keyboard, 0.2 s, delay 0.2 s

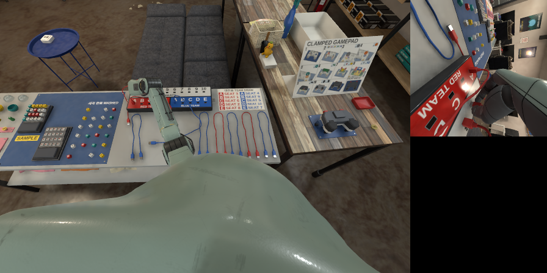R -357 724 682, 0 74 67, -100 0 0, 0, tips 19 44 148, 21 72 150, 8 54 76, -13 51 68. Base. Camera 786, 0 88 47, 100 0 0

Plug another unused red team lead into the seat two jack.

> f4 s1 j1 thumb 0 2 -2 index 1 -2 -2
